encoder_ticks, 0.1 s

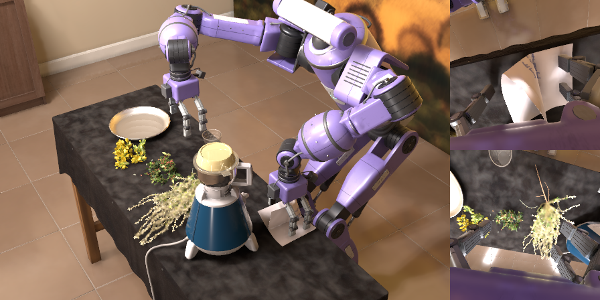R joints 130 64 -74 96 -77 97 -117, 612 -87 216, 0 0 -100, 0 100 0, 128. L joints -19 131 32 122 102 -48 51, 469 260 5, 0 -6 -100, 1 100 -6, 128. Torso joints 289. Camera 1337 1375 1256, -42 -70 -58, -85 53 -3
3526,2775,1211,3141,1176,3157,712,128,1828,3543,2407,3436,3206,1506,2631,128,289

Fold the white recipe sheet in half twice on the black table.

3526,2775,1211,3141,1176,3157,711,128,1829,3540,2406,3436,3209,1509,2634,128,289
